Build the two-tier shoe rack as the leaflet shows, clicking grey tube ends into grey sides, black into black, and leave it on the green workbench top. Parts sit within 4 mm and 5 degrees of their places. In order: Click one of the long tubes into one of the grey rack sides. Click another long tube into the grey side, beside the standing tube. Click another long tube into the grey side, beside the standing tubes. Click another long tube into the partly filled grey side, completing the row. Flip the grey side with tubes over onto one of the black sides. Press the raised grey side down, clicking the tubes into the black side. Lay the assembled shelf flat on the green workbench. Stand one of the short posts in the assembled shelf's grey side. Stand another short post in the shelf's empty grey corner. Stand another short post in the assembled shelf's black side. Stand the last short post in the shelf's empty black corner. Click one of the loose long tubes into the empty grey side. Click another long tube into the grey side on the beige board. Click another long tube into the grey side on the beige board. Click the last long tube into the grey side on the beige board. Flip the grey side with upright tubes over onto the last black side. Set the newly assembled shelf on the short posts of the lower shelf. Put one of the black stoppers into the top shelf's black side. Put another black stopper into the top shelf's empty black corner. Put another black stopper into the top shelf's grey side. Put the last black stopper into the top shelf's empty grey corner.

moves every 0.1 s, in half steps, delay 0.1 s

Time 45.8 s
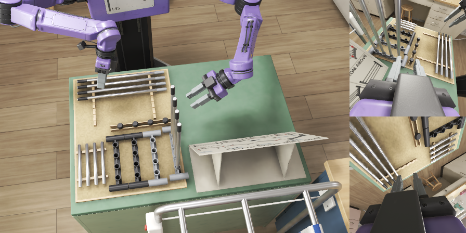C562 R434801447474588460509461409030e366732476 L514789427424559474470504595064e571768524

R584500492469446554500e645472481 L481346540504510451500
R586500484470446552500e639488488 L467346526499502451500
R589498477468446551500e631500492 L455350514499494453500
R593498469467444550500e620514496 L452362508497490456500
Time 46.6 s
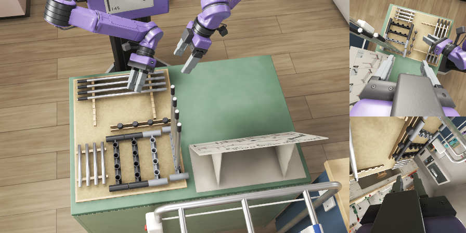C562 R466801437474543413582463457030e409734473 L504747433458587473471515595074e557737517

R609496422461444548500e551562487
R610496416459446547500e545560491
R606496409458448544500e541548498
R600496413460450541500e542536505
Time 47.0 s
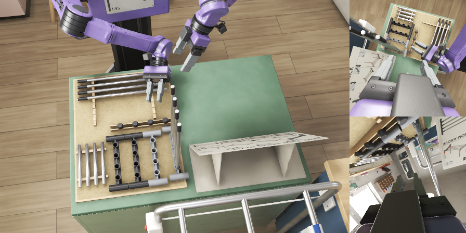C562 R485800424495516401598483492030e418745472 L504747433459587473471516595074e556736517

R582496427468460533500e534524508
R558498448477470524500
R530498470487482514500
hold
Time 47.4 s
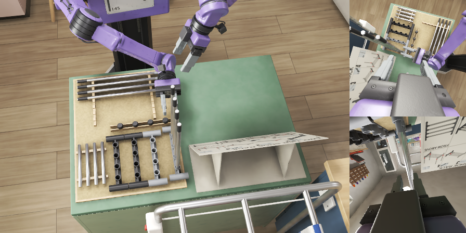C562 R497800414513500401599500513030e424748474 L504747433459587473471516595074e556736517

hold
hold
R499500497
hold
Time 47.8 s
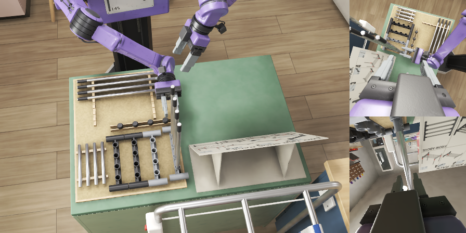C562 R497800414514500401599500514030e424748474 L504747433459587473471516595074e556736517

hold
hold
R500500487
R503500470
R506500443
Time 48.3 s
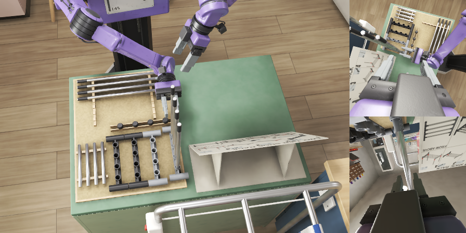C562 R497800412514500401599500514030e424748474 L504747433458587473471516595074e556736517

R509500422e508522497
R511500410e510528498
R511500408e510534498
R509500422
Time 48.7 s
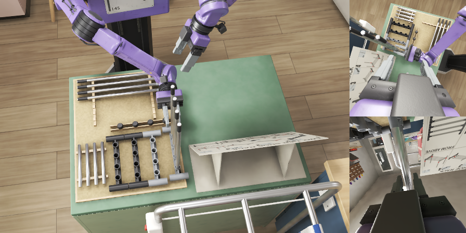C562 R499800399514500401599500514030e426753473 L504747433459587473471516595074e556737517

R507498444
R503500470
R501498489501498498470
hold
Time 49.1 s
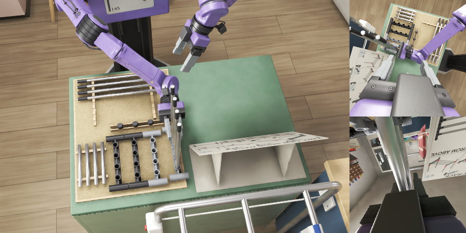C562 R501800390514500401599500514030e427756474 L504747433459587473471516595074e556737517

hold
R500500500500500500500
R500498500
R500488500
R498474499
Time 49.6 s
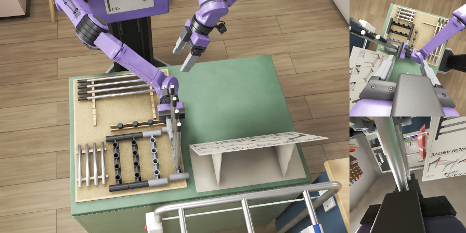C562 R501800390515500401599500515016e427755474 L504747433458587473471516595074e556737517

R495448502501500498500
R485430508506502496500e470444499
R461418521518506486500e442420496
R433416537531512477500e413406496
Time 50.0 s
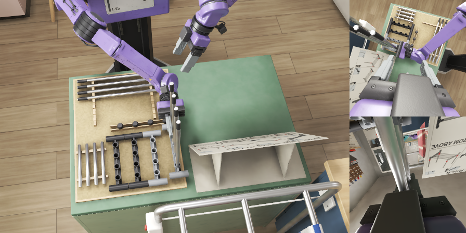C562 R499792391514502401599498514016e422747473 L504747433458587473471515595074e556736517

R404418551543518466500
R387422563551524460500
R380426564551532454500
R384430561549538448500e384436524
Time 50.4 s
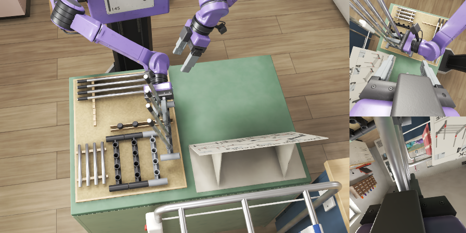C562 R483778399507526404597477501016e402729474 L504747433458587473471515595074e556737517

R394436549542544445500e404454524
R407442537534548443500e422466524
R421452521524550441500e445472522
R437458511516552439500e459478520
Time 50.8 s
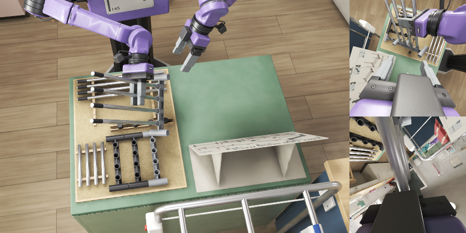C562 R465767407497548412581450470016e387722478 L504747433458587473471516595074e556737517

R452468499509550435500e471486515
R465474490501548434500e480492510 L500500500
R478482481494544430500e484496506
R486486473489542430500e488500501
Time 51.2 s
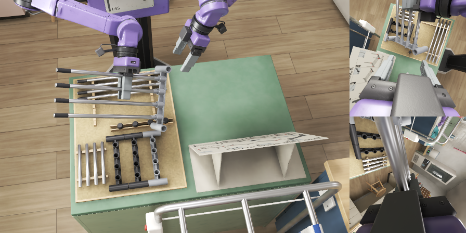C562 R457762407492555417545427448016e383720481 L504747433458587473471516595074e556737517

R494490471485538430500e490504497
R501494467483534430500e492508494
R506498465481530429500e491512491
R509500464480528426500e492516489
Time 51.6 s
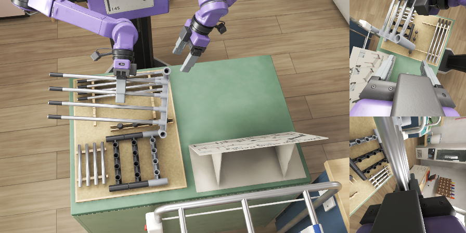C562 R456760402496551414498414449016e381722480 L504747433458587473471516595074e556736517

R510504465479524425500e493518488
R513506464477522424500e494522486
R513510464477520424500e494526481
R515512465477518424500e495532478
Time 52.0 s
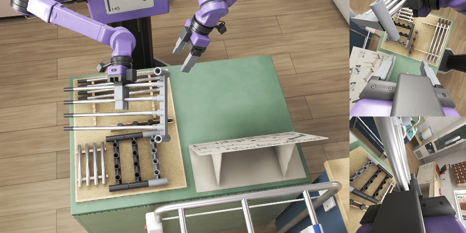C562 R458761395503540408452420464016e380725477 L504747433459587473471516595074e556737517

R515514465478514422500e495538473
R514516467478512422500e496544471
R514520467476508422500e497552470
R513524469476506422500e500560469
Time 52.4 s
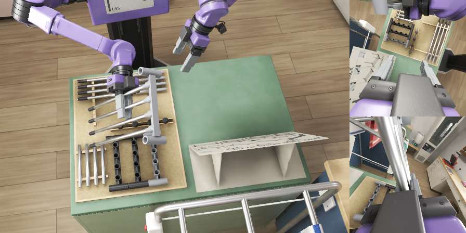C562 R461764389510525404418448478016e380732472 L504747433458587473471516595074e556736517

R513526469477504424500e501564470
R512526470479502430500e505566471
R509520478483502443500
R507516486489500459500
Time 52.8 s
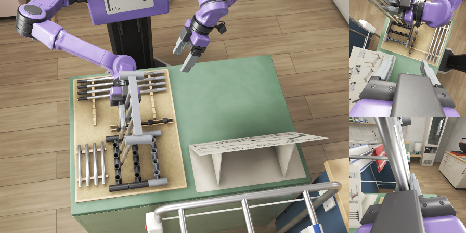C562 R463768383514506401402486485016e380744467 L504747433459587473471516595074e556737517

R503506493493500477500
hold
hold
hold
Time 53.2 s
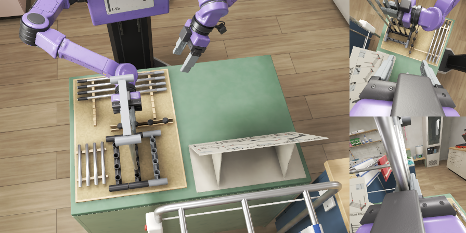C562 R464770382514500401401500486016e381746466 L504747433459587473471516595074e556737517

hold
hold
R499498502
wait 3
R502514501
R502530501498502499500
R502544501
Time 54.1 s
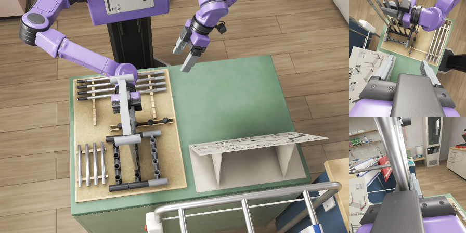C562 R464771382514500401401500486016e381747466 L504747433458587473471516595074e556737517

R500544500
R500542500
R499538502
R500532500502500501500
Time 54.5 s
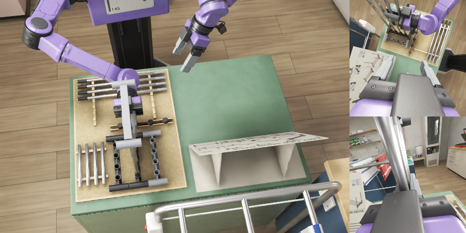C562 R464778382514499401401500486016e383751465 L504747433459587473471515595074e556737517

R500524500
R501514498
hold
hold
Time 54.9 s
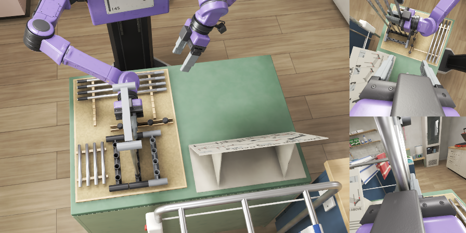C562 R464781382514499401401500486016e383752464 L504747434459587473471516595074e556737517

hold
R500520496504500500500
R500526496
R500528496
R500526496
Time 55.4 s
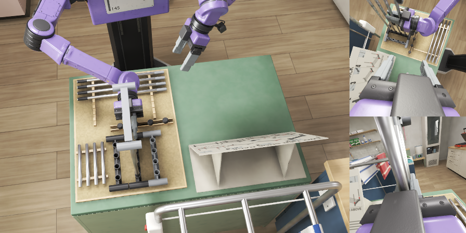C562 R464781382514499401401500486016e384752464 L504746434459587473471516594074e556737517

R502512496
R500498500502500501500
R500496500
R499496502
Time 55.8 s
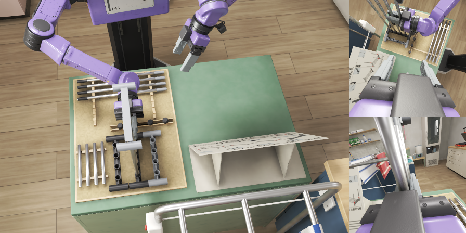C562 R464781382513500401401500487016e383752465 L504747433458587473471515595074e556737517

hold
hold
hold
hold
hold
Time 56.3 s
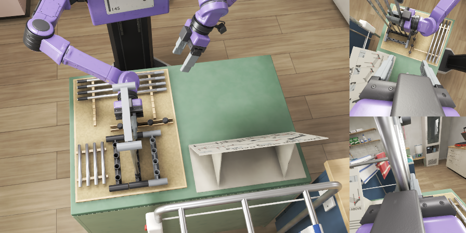C562 R464781382513500401401500487016e383751465 L504747433458587473471516595074e556737517

R500498500500500500514
hold
hold
hold
